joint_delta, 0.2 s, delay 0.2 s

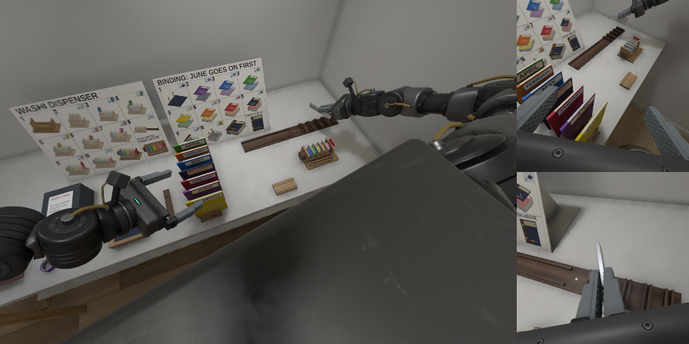R joints 21 78 -55 85 -6 5 -110, 531 -587 936, 76 19 -62, 29 -96 5, 5. L joints 56 42 -74 142 -41 -35 -99, 378 26 1089, 29 -80 -53, -95 -30 -6, 110. Torso joints 858. Base. Camera 107 -34 1536, 43 -25 -87, -50 -87 0

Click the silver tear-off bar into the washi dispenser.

R460546469520529657390495 L500500500500500499500500 B500500500
